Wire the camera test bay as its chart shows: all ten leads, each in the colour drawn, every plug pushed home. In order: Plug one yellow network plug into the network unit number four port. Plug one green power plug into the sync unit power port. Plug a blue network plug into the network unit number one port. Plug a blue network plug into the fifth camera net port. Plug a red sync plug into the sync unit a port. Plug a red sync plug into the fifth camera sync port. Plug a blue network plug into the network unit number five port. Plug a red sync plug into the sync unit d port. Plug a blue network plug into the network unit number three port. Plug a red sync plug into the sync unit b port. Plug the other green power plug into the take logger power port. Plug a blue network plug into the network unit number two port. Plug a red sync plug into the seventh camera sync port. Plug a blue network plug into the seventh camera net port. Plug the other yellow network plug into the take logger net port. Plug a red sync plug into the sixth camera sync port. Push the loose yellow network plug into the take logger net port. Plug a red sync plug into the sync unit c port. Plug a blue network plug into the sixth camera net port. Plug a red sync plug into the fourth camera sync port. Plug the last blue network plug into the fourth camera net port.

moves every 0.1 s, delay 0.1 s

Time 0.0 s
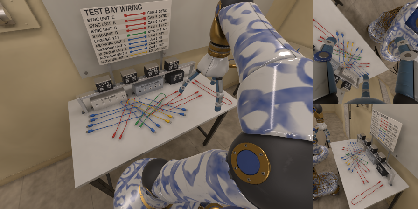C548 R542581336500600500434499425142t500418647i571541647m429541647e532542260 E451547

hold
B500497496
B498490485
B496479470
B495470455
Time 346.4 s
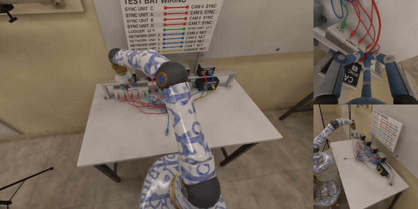C551 R452638400497597525406505467007t500486646i508508644m496507644e509564325 E492550

R493495509496500499500
R495497508t500516492i486488490m512489491
R498500507i487489491m510489492
R498501506t500515492
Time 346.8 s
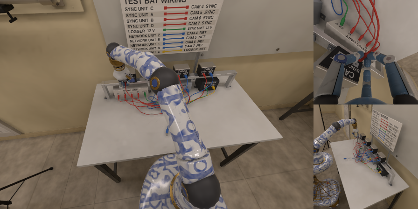C551 R450636403497598520405504468007t500486646i508508644m496507644e504571329 E492550

R498501506t500516492
R497502505
R498501505502500500500
R498499503507500501500
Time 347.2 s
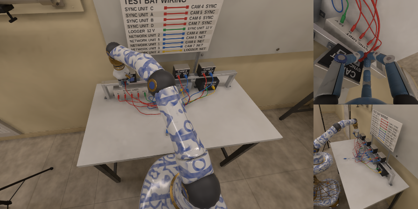C551 R448637406497598520405504468007t500486646i508508644m496507644e502575330 E492550

R499496502512500502500
R500495500510500502500t500517491i485488489m512488490
Rt500519489i483487487m514487488
Rt500521488i481486485m516486486
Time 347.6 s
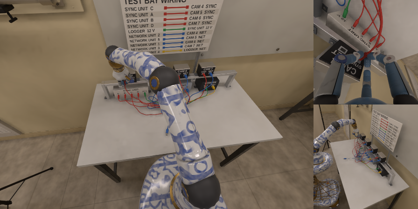C551 R448636407496595532405507468007t500486647i508508644m496507644e504568327 E492550

Rt500522487i480485484m517485485
hold
Ri480485485
Rt500523487i479485484m518484484
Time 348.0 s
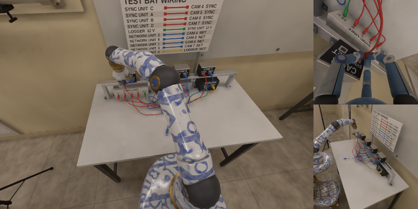C551 R448636407496595532405507468006t500486646i508508644m496507644e505568327 E492550

R500500502t500523486i478484483m519484483
R500500504
R500500506
R500501507
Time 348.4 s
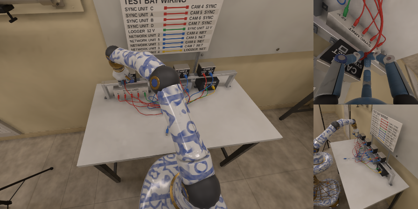C551 R448636408496595532405507468006t500487646i508508644m496508644e504569328 E492550

R500501507
R500500507
R500500508
R500500508
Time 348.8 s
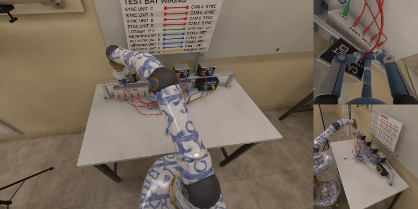C551 R448636410496595532405506468006t500487646i509508645m497508643e503570329 E492550

hold
hold
hold
hold
hold
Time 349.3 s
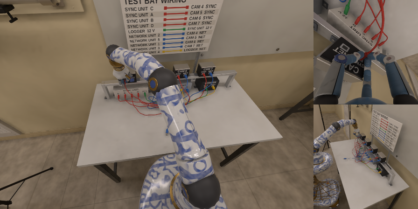C551 R448636410496595532405506468006t500487646i508508645m497508643e503571329 E492550

R501500501
R501500498
R501500498
Rt500520488i480485484m516485485
Rt500522487i479484483m518484483
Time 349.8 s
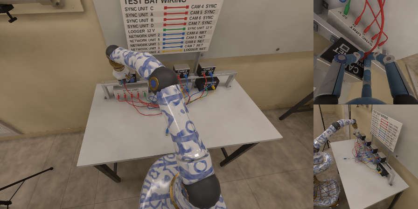C551 R448636409496594533405507468006t500487646i508508644m497508644e504570328 E492550

Rt500523487i478484482m519483482
Rt500522487m519485483
R501500500t500516491i485488488m512489489
Rt500503497i499496497m498497498
R501499500t500493501i509502502m488504503
R501498499t500492501i511502503m486504503
R501493498t500492501i512502503m488503503
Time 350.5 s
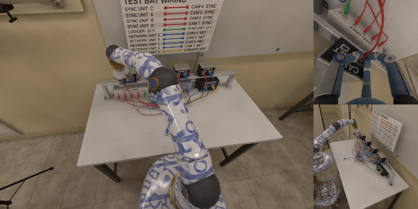C551 R448636409496595532405507468017t500482646i513510645m490510645e504570328 E492550

R501488496t500497500i509501502m490501502
R503483485499501500500i506501501m490500502
R505481473499502500500t500498500i502501500m489501502
R508483466500506500500m495501500e514470479
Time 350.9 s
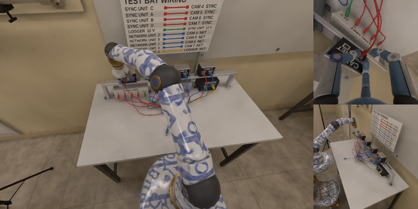C551 R449630403496595532405506469031t500478647i522511647m479511647e506563324 E492550

R511489465499512500500i499501499m500501499
R515495467498519500500
R518500469498525500500m502500500
R520503473498530500500
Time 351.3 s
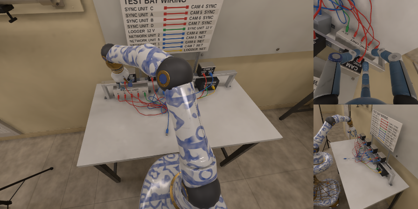C551 R455628389503595532400506494033t500476647i521512646m478512646e510553314 E492550

R522506477498533500500
R522507479498534500500
R523507480498534500500
R523507481498534500500
